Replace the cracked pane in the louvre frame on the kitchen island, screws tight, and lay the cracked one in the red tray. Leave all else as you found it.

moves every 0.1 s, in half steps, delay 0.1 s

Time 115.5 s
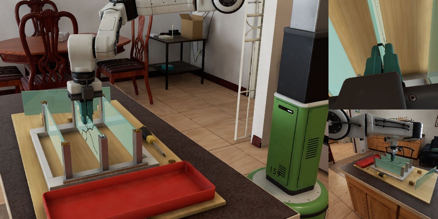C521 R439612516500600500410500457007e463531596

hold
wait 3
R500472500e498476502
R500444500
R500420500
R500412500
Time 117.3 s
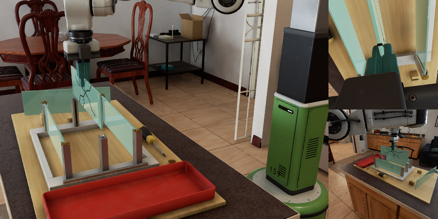C521 R438582516500600500410500457005e463513598

R526496456503526494500
R529496452503530492500
R531494449502532490500e498496451
R531494449502532490500
R532494447501532492500
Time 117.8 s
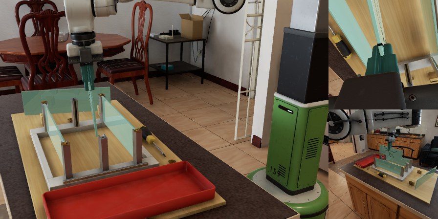C521 R445582505507600501402507480005e462514587

R532496447499532492500
R532494447499532492500
R532494447500530490500e504504456
R532496447498530489500e504500462
R530496446497532491500
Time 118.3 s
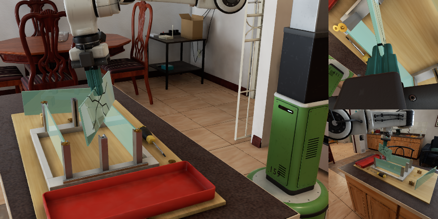C521 R453582491515599499402515509005e462515575

R532496447497532491500
R532494445497532491500
R530494446497532491500
R530492444495532491500e507502471
R530494444495532493500e507500471
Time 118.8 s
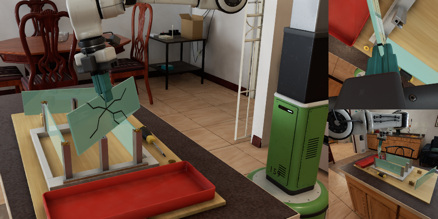C521 R460581478521597492409522535005e464517566

R530494446495532493500e507502473
R530494446493532493500e505502470
R530494446493532493500e506502475
R530494444493532493500e507504471
R528494444493532493500e508502475
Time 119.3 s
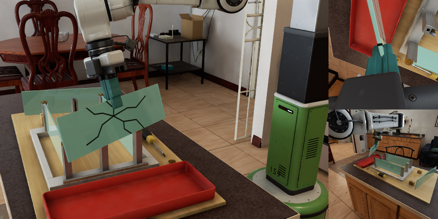C521 R468581463523595481425530559005e466518559

R528494446493530493500e509502473
R527498450493530495500e508504479
R525502451491532494500e505506481
R521514459491532494500e504508489
R519538463492522497500
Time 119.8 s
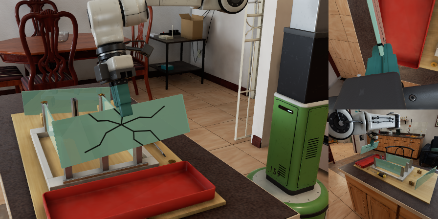C521 R475580448521593469447538576005e468519552

R516562466496514499500
R510582479
R505592495e509552485
R500580502e507546497
R500556502e505532495
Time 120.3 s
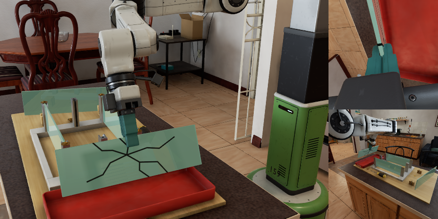C521 R479596440518591462461542582005e470529547

R500528502e503514496
R500508502
hold
hold
hold
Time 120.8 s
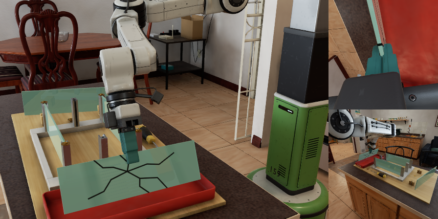C521 R479606440518591462460542582005e471533547

hold
hold
R500494500
R500494500498502498500
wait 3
R505516493
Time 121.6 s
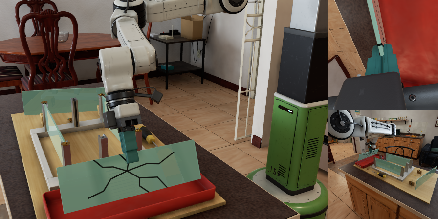C521 R479606440518591462462542582005e471533547

R507534485
R509542483
R507534485500500502500
R506530487
R506528489500498500540
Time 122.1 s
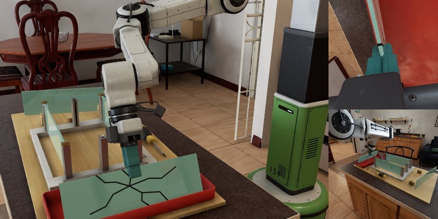C521 R481615437518591462461542582005e474538543

R503516494500500500540
R502502498500500500540
R502498502500500500540
R502498500500500500540
R500500500500500500533
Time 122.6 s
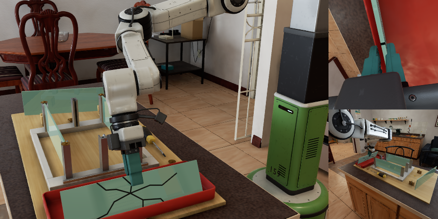C521 R481618436518591462461542582017e476541541

hold
hold
hold
hold
R500498502
R496504510e495494507
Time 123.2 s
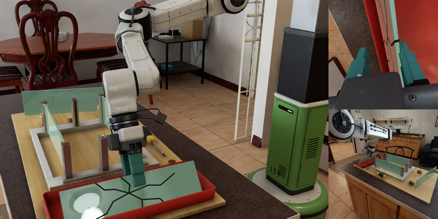C521 R481618436518591462461542582046e476541541

R493510517
R490518521
R490522523
R490526521
R493526519
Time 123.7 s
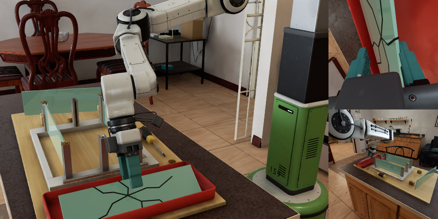C521 R479622440518591462461542582046e474542544

R493526515
R496526513
R494524511
R494518511
R494510511
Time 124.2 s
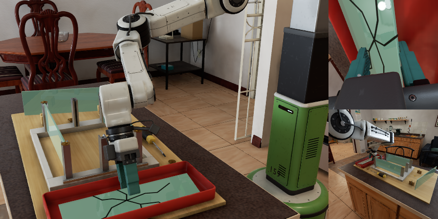C521 R478629444518591462461542582046e474547547

R496500511e495494507
R496490511
R494484513
R493476515
R494470513
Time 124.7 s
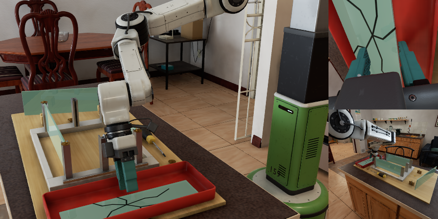C521 R476628447518591462461542582046e473546550

R496478510
hold
hold
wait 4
R500500498
hold
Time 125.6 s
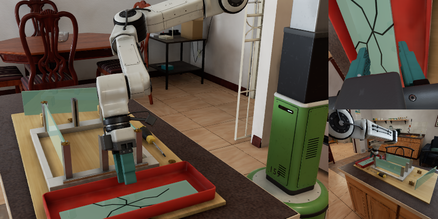C521 R475625448518591462461542582046e471544552

hold
hold
R502470502
R502438502e486460510
R498410500e484442511
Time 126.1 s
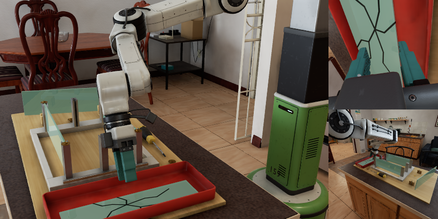C521 R475621448518591462461542582046e471543552

R497402504500500500493e484438511
R490408525502500500500
R477426549504502501500
R465458575506504503500
R456484590508504503500e481476578
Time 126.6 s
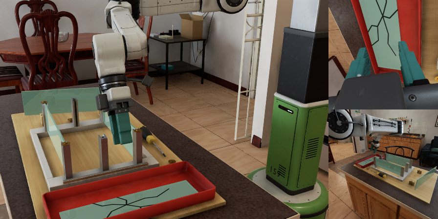C521 R472599455516591463462540583042e466528559

R452498599508504503500e483478576
R452500599508504501500e488480579
R452502599508504501500e492484582
R451498597508504503500e495482574
R454504600510504504500e498486573
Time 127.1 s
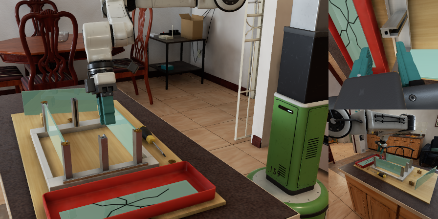C521 R459598481512594469464534587039e462523581

R452498599510504504500e502484571
R452500599508504503500e506482572
R452500599508504501500e509482568
R452500599508506501500e511488567
R452498599508506503500e512486561
